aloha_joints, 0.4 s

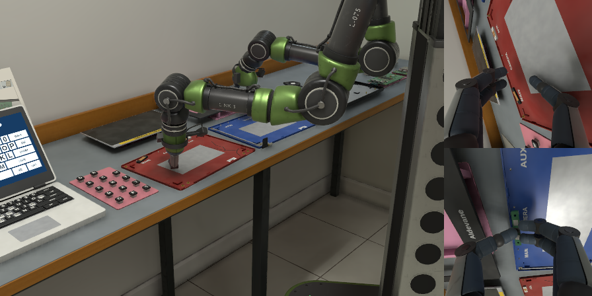R joints 16 -18 115 -15 -59 -155, 393 -334 29, 1 0 -100, -80 60 0, 1, tips 0 -10 129, 12 9 130, -12 9 130. L joints -9 8 85 9 -89 -61, 555 38 38, 27 -72 -65, -23 60 -76, 37, tips 0 28 146, 12 -26 146, -12 -26 146. Torso joints 678. Base. Camera 240 1326 605, 12 -91 -39, -99 -13 -1
[-0.150, 0.144, 1.486, 0.149, -1.545, -1.062, 0.29, 0.000, 0.028, 0.146, 0.012, -0.026, 0.146, -0.012, -0.026, 0.146, 0.276, -0.317, 2.002, -0.267, -1.031, -2.714, 0.01, 0.000, -0.010, 0.129, 0.012, 0.009, 0.130, -0.012, 0.009, 0.130, 0.678, 0.000, 0.000, 0.000]

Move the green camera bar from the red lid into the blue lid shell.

[-0.150, 0.143, 1.487, 0.149, -1.545, -1.062, 0.29, 0.000, 0.027, 0.146, 0.012, -0.026, 0.146, -0.012, -0.026, 0.146, 0.294, -0.318, 1.976, -0.272, -0.998, -2.711, 0.00, 0.000, -0.006, 0.127, 0.012, 0.006, 0.129, -0.012, 0.006, 0.129, 0.678, 0.000, 0.000, 0.000]
